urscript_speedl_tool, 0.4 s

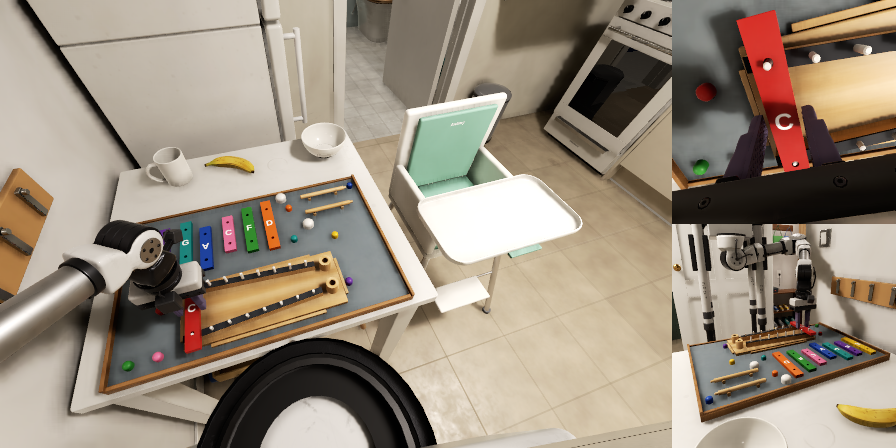R -300 576 237, 0 100 -1, 95 0 30, 35. Base. Camera 645, 0 79 62, 100 0 0

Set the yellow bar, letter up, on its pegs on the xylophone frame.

speedl(in_tool([0.035, -0.024, -0.056, 0.00, 0.00, 0.00]), a=5)
rq_move(156)
set_base([0.000, 0.000, 0.000])
